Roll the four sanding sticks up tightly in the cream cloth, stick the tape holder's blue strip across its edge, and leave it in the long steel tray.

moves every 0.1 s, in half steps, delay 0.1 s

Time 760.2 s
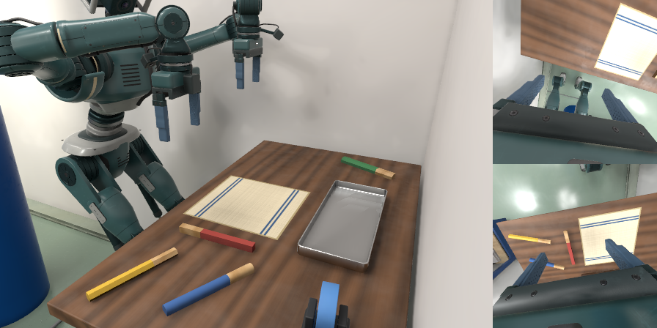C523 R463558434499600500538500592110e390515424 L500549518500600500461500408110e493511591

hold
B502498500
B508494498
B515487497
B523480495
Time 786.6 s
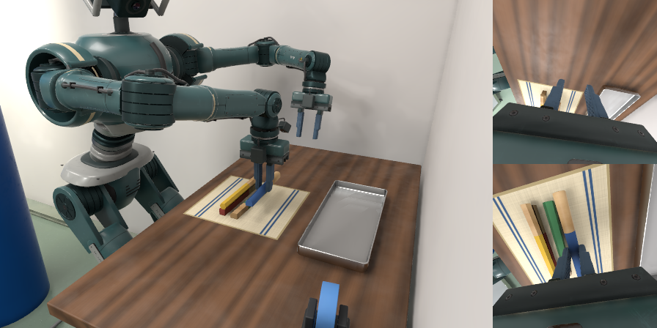C523 R509602451500600500590500456017e458533397 L544586504489597477590500456040e516532583

R466526518500506500500
R478524513500504500500
R489518506
R496510502500502500510
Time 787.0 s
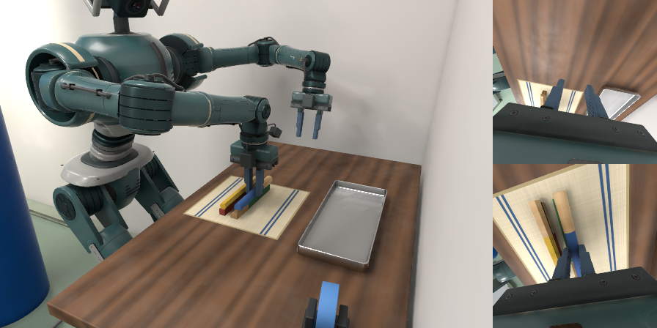C523 R502607454500600500588500452017e457535396 L544586504489597477590500456040e516532583

R500502500500500500506
R500500500
hold
R500496500
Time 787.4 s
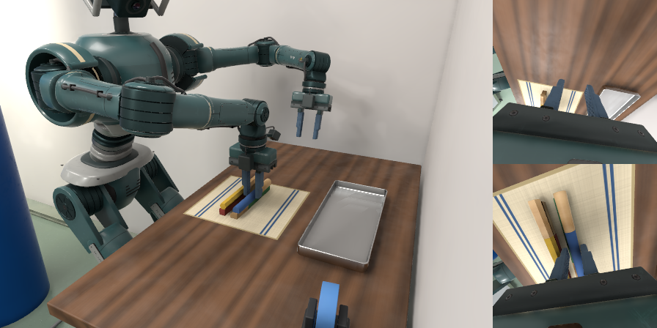C523 R502608455500600500588500452023e457536396 L544586504489597477590500456040e516532583

R500480500
R497466500500500500540
R490470505500500500540
R485480508500500500540
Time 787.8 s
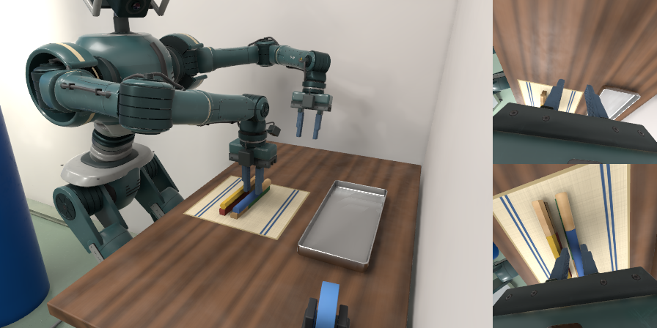C523 R502604455500600500588500452024e457534396 L544586504489597477590500456040e516532583

R482488508500500500540
R481492507500500500534
R488496505
hold
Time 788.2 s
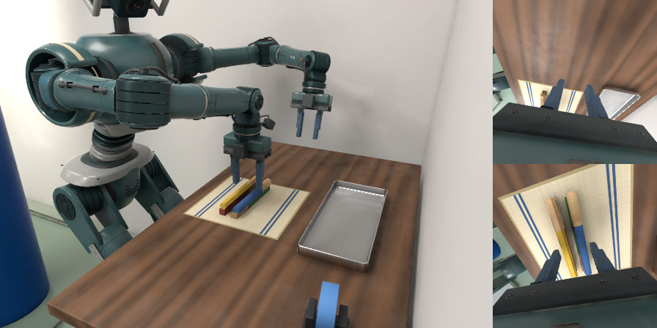C523 R498601456501600500588500452061e456532395 L544586504489597477590500456040e516532583

hold
hold
R500522500500496500500
R499544502500492500500
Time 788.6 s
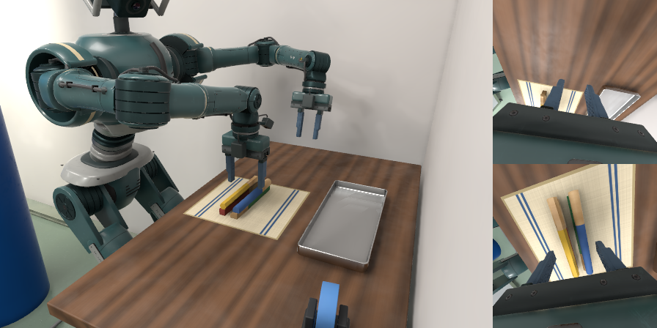C523 R498601457501600500588500452077e456532395 L544586504489597477590500456040e516532583

R500552503499490502500
R502546501500492500500
R500530500500494500500
hold
